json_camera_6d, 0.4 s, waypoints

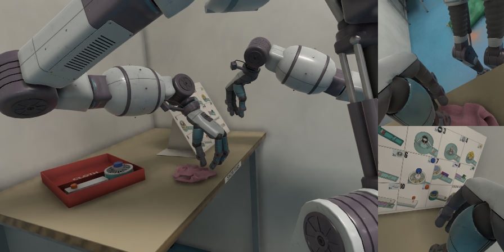R 192 -57 1124, 8 97 22, -38 -17 91, 32, tips 22 32 153, 30 84 155, 6 84 154. L 63 115 908, -1 97 26, -92 -11 38, 12, tips 22 -42 154, 30 -75 155, 6 -74 154. Base. Camera 358, -8 -97 -21
{"right": {"position": [0.192, -0.057, 1.124], "rotation": [-0.920, 0.160, -0.357, -0.382, -0.174, 0.908], "gripper": 0.032, "thumb": [0.022, 0.032, 0.153], "index": [0.030, 0.084, 0.155], "middle": [0.006, 0.084, 0.154]}, "left": {"position": [0.063, 0.115, 0.908], "rotation": [-0.397, 0.235, -0.887, -0.918, -0.110, 0.381], "gripper": 0.012, "thumb": [0.022, -0.042, 0.154], "index": [0.030, -0.075, 0.155], "middle": [0.006, -0.074, 0.154]}, "base": [0.000, 0.000, 0.000]}

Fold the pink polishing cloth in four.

{"right": {"position": [0.192, -0.057, 1.124], "rotation": [-0.920, 0.161, -0.357, -0.382, -0.174, 0.908], "gripper": 0.032, "thumb": [0.021, 0.031, 0.154], "index": [0.030, 0.084, 0.155], "middle": [0.006, 0.085, 0.154]}, "left": {"position": [0.059, 0.134, 0.920], "rotation": [-0.398, 0.239, -0.886, -0.917, -0.108, 0.383], "gripper": 0.012, "thumb": [0.022, -0.042, 0.154], "index": [0.030, -0.075, 0.155], "middle": [0.006, -0.074, 0.154]}, "base": [0.001, 0.000, 0.000]}
